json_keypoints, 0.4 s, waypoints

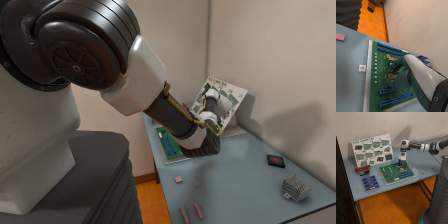R 469 -320 56, 1 4 -100, 9 99 4, 16, tips 15 31 125, 24 62 125, 6 62 125, -10 40 66, -21 39 59. Base. Camera -192 -312 510, 90 16 -41, 15 -99 -6
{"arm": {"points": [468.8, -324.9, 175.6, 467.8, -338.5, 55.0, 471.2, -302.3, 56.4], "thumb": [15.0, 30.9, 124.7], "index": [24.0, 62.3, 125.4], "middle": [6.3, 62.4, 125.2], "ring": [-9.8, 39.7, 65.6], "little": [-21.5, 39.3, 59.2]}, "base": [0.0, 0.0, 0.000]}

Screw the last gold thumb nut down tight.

{"arm": {"points": [467.9, -324.7, 175.4, 463.7, -333.9, 55.0, 475.6, -307.0, 56.1], "thumb": [15.0, 32.3, 124.4], "index": [24.0, 56.5, 125.5], "middle": [6.3, 56.7, 125.3], "ring": [-9.8, 39.7, 65.7], "little": [-20.7, 38.8, 59.4]}}
